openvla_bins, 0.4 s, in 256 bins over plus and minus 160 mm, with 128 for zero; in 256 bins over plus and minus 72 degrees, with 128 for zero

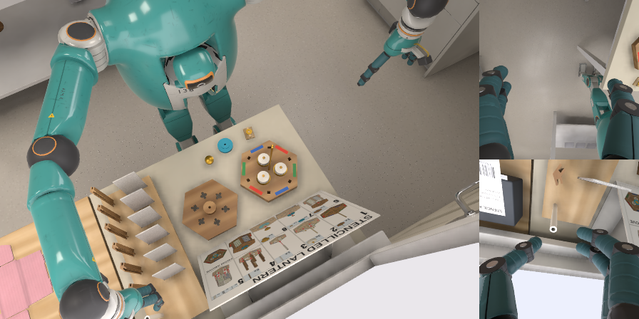R -214 337 759, 14 46 88, 72 -65 23, 46, tips 0 -32 145, 12 31 147, -12 31 147. L 386 -238 916, 3 36 93, -88 45 -14, 126, tips 0 75 145, 12 -74 147, -12 -74 147. Base. Camera 1885, -3 -36 -93

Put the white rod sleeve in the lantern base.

125 140 139 128 129 131 93 128 128 128 128 128 128 128 128 128 128 128 128 128 128 128 255 128 128 128 128 128 128 128 128 128 128 128 128
